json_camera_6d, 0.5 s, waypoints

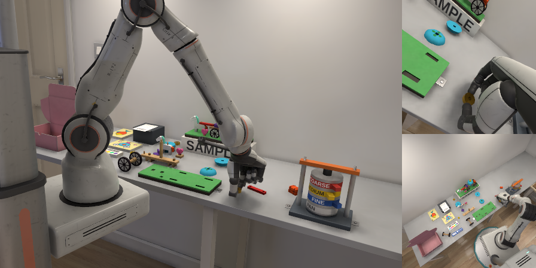R 128 203 1154, -4 96 28, 44 -24 87, 11, tips 25 41 154, 25 85 156, 9 61 92, -14 58 82, -31 58 74. Base. Camera 532, 5 -96 -28
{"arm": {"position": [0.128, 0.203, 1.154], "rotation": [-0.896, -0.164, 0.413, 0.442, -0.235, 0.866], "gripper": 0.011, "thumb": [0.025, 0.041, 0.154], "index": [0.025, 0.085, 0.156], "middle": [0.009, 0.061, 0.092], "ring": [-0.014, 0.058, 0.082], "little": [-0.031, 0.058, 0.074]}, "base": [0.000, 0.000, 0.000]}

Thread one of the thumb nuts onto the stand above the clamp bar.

{"arm": {"position": [0.155, 0.114, 1.118], "rotation": [-0.896, -0.164, 0.412, 0.442, -0.234, 0.866], "gripper": 0.000, "thumb": [0.025, 0.048, 0.152], "index": [0.026, 0.079, 0.153], "middle": [0.009, 0.064, 0.089], "ring": [-0.015, 0.061, 0.080], "little": [-0.030, 0.059, 0.073]}, "base": [0.000, 0.000, 0.000]}
